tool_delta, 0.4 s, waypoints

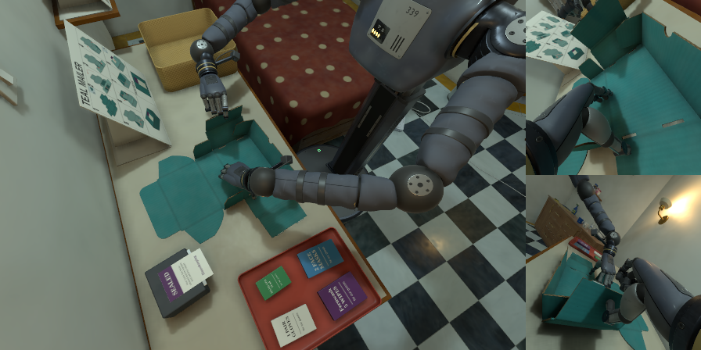R -104 582 523, 17 83 -53, 27 -56 -79, 28, tips 16 17 106, 16 77 108, 6 43 74, -10 40 66, -22 39 60. L -48 699 348, -4 100 1, 67 4 -75, 96, tips 15 14 121, 21 -106 124, 4 -106 126, -13 -107 122, -28 -104 102. Camera 1513, 3 88 48, 100 -3 0

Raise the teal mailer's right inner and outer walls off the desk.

R510536515490500500501t501500500m500500500r500500500l500500500 L504508528496503500495t502494501i500500500m500513503r500500500l500500500
